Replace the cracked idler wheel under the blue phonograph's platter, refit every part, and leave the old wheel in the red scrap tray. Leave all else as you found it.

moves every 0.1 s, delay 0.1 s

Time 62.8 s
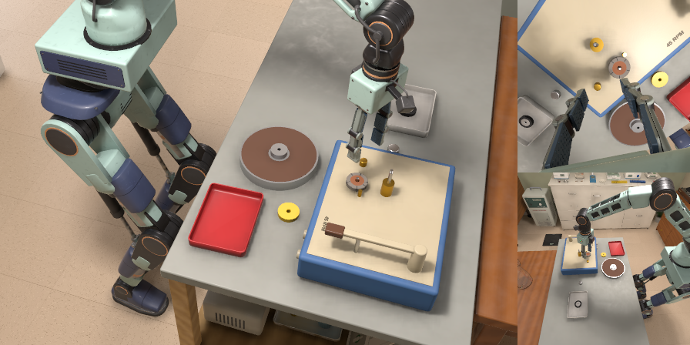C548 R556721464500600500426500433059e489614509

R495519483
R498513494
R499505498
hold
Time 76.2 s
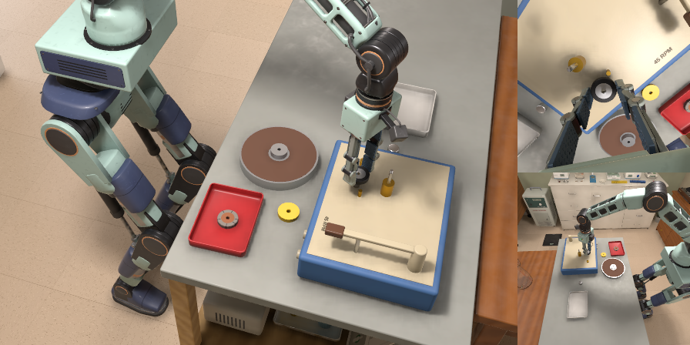C548 R553728456500600500426500433043e490619504

R500504500
R500505500
R500506500
R500505500
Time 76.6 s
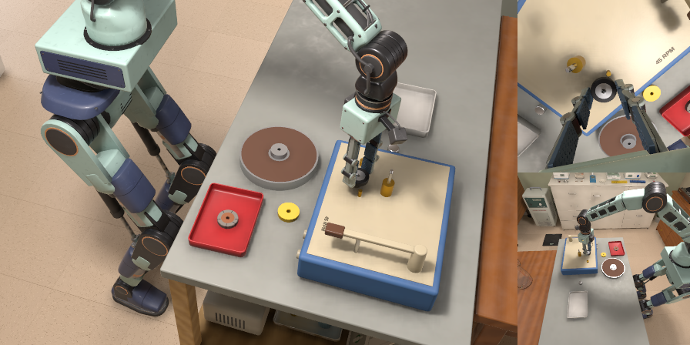C548 R553730456500600500426500433043e491619504

R500506500
R500506500
R500506500
R500505500
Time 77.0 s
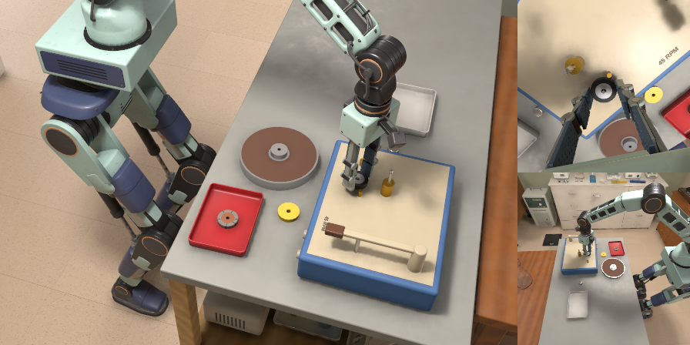C548 R553733456500600500426500433043e491620503

R500505500
R500505500
hold
hold
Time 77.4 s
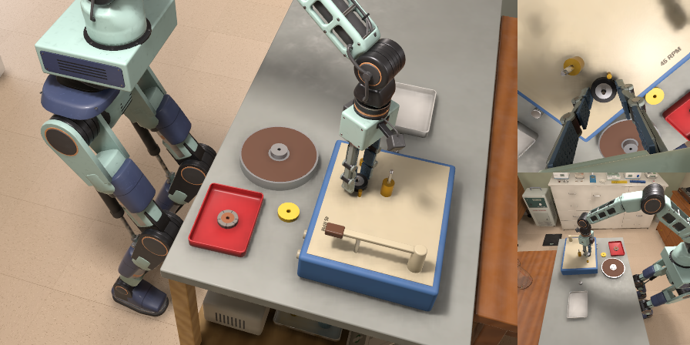C548 R553734456500600500426500433043e492621503

R500502500500500500515
R500500500
hold
R500496500500500500478
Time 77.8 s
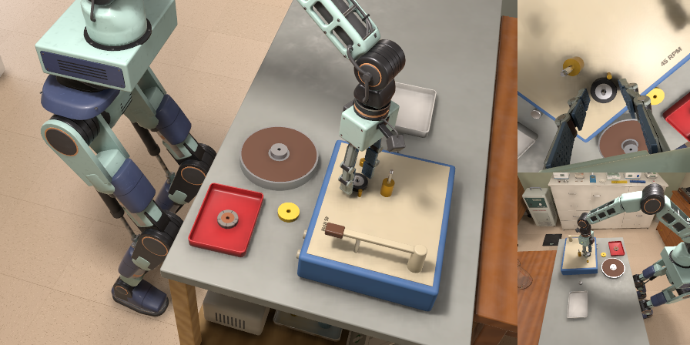C548 R553734456500600500426500433058e492621503

R500489500
R501479502
R505473512
R508475524
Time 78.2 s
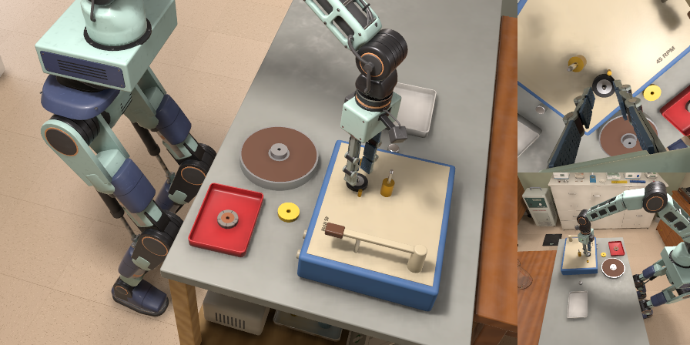C548 R553728457500600500426500433032e491619504

R511489532
R511504531
R508516521
R503520509
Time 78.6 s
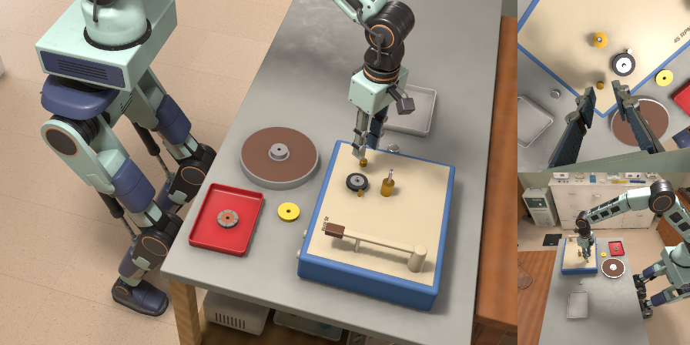C548 R557724468500600500426500433032e491615511

R501514502
R500505500
hold
hold
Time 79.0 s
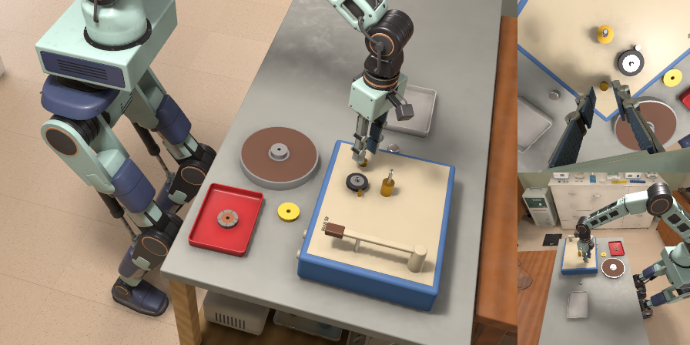C548 R558730471500600500426500433032e493617511

R500507500
R500514500
R500516500
R500512500
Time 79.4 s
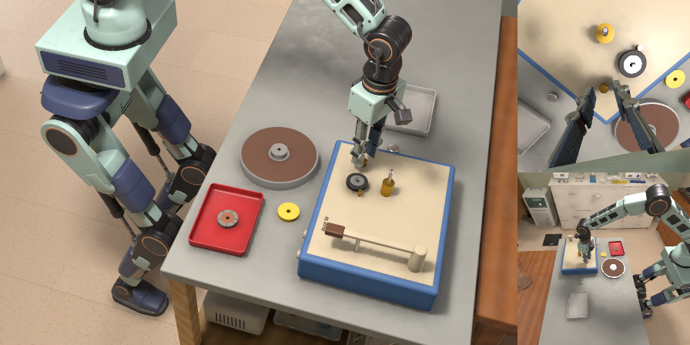C548 R558733471500600500426500433032e493618511

R500506500
R500502500
hold
R500500500500500500475
hold
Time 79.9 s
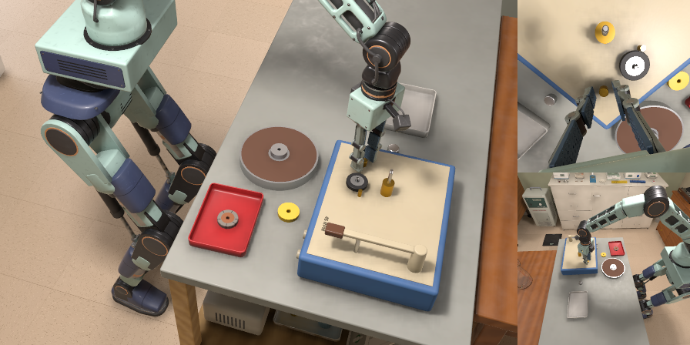C548 R558736471500600500426500433032e494620510

hold
hold
hold
hold
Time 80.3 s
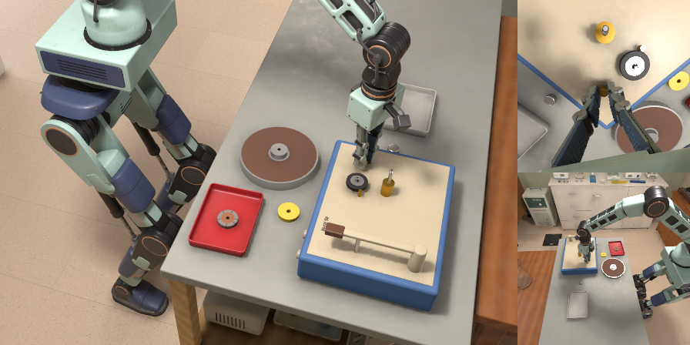C548 R558736471500600500426500433015e494620510

hold
hold
R499489500
R499476498
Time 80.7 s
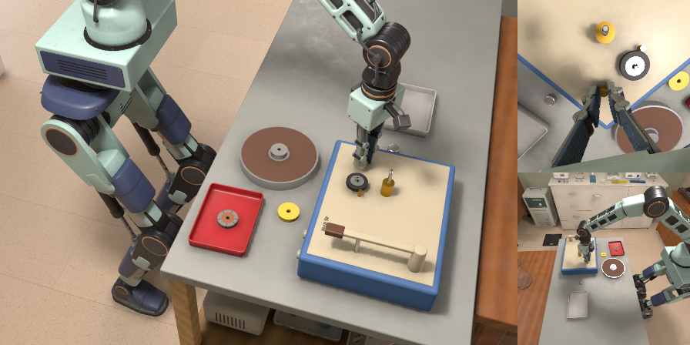C548 R558736471500600500426500433014e494620510

R496466491
R493467481
R490483472
R489501467
